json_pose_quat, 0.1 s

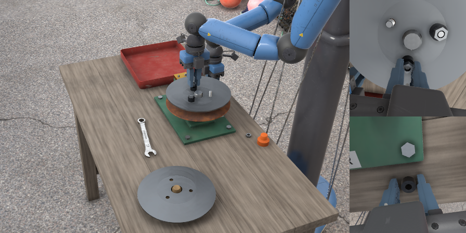R 250 -203 15, 0 1 -100, 6 -100 -1, 33. L 389 -78 145, 0 0 -100, 100 -1 0, 16. Base. Camera 971 1186 994, -30 -75 -58, -93 37 1
{"right": {"position": [0.250, -0.203, 0.015], "rotation": [0.003, -1.000, -0.028, 0.002], "gripper": 0.033}, "left": {"position": [0.389, -0.078, 0.145], "rotation": [0.000, 0.709, 0.705, 0.000], "gripper": 0.016}, "base": [0.000, 0.000, 0.000]}

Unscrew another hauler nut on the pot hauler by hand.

{"left": {"rotation": [0.000, 0.521, 0.853, 0.000], "gripper": 0.000}}
